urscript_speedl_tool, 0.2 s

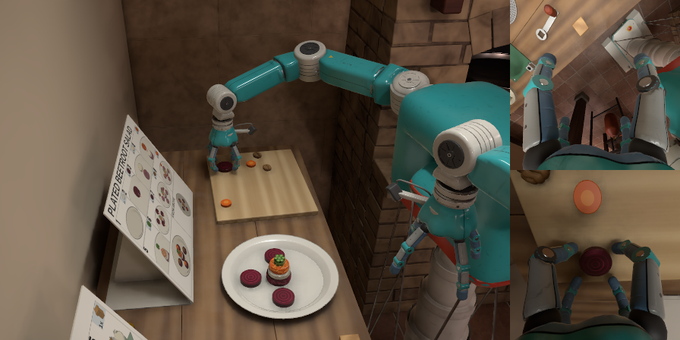R -91 798 1283, 1 100 0, -61 1 -79, 66, tips 0 -40 123, 40 0 123, 0 39 123, -39 0 123. L 298 558 595, 0 100 0, -24 0 97, 126, tips 0 73 123, 73 0 123, 0 -73 123, -73 0 123. Base. Camera 835, 0 54 84, 100 0 0

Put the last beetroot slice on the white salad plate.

speedl(in_tool([0.002, 0.000, 0.019, 0.00, 0.00, 0.00]), a=5) # right
rq_move(134) # right
set_thumb([0.000, 0.026, 0.000]) # right
set_index([-0.026, 0.000, 0.000]) # right
set_middle([0.000, -0.027, 0.000]) # right
set_ring([0.025, 0.000, 0.000]) # right
speedl(in_tool([0.000, 0.000, 0.000, 0.00, 0.00, 0.00]), a=5) # left
rq_move(0) # left
set_thumb([0.000, 0.000, 0.000]) # left
set_index([0.000, 0.000, 0.000]) # left
set_middle([0.000, 0.000, 0.000]) # left
set_ring([0.000, 0.000, 0.000]) # left
set_base([0.000, 0.000, 0.00])
